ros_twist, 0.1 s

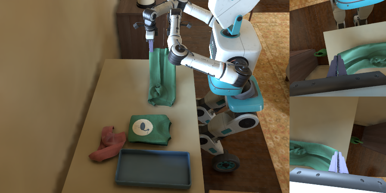R 501 -145 908, -1 -13 -99, 1 -99 13, 4. L 358 -145 909, 1 -12 -99, -1 99 -12, 5. Base. Camera 394 1130 1790, 9 -69 -72, -100 -9 -5

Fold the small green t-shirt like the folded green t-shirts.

right_twist: {linear: {x: 0.013, y: -0.020, z: 0.127}, angular: {x: -0.34, y: 0.00, z: -0.03}}
right_gripper: {position: 0.000}
left_twist: {linear: {x: 0.000, y: -0.024, z: 0.133}, angular: {x: -0.25, y: -0.04, z: 0.00}}
left_gripper: {position: 0.002}
cmd_vel: {linear: {x: 0.000, y: 0.000}, angular: {z: 0.00}}
